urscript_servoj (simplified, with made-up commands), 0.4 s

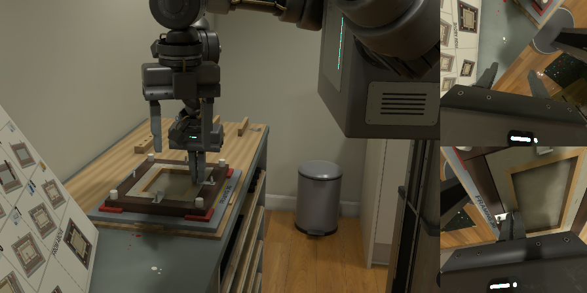R joints 99 -4 -117 109 -69 4 -62, 402 -45 60, -2 -14 -99, 99 -14 0, 5. L joints 129 37 -119 135 -66 19 110, 397 250 236, 0 0 -100, -96 -28 0, 64. Torso joints 801. Base. Camera 300 968 472, 5 -95 -32, -100 -5 1
right: servoj([1.7354, -0.0616, -2.0336, 1.9035, -1.1976, 0.0759, -1.0770])
right: rq_move(244)
left: servoj([2.2548, 0.6528, -2.0726, 2.3543, -1.1526, 0.3388, 1.9254])
left: rq_move(107)
set_torso([0.801])
set_base([0.000, 0.000, 0.0000])

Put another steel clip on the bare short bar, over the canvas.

right: servoj([1.7445, -0.0495, -2.0242, 1.9184, -1.2026, 0.0835, -1.0484])
right: rq_move(225)
left: servoj([2.2549, 0.6521, -2.0723, 2.3549, -1.1525, 0.3386, 1.9266])
